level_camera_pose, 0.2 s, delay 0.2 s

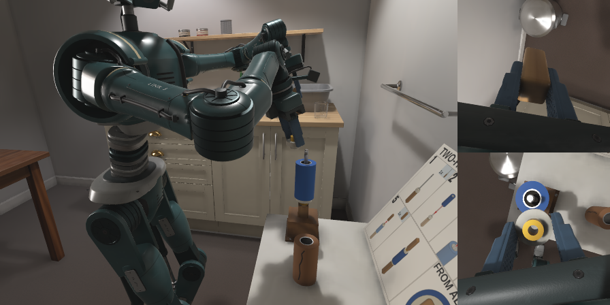R 156 209 673, 33 94 8, 25 0 -97, 41. L 205 142 914, 31 95 -9, -90 32 28, 27. Base. Camera 1291, -1 34 94, 100 4 0
R539552418533594508525500403041 L551536478531595491410532528027 B500500500

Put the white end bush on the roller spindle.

R547553420533594508525500403035 L551536479531595491410532528017
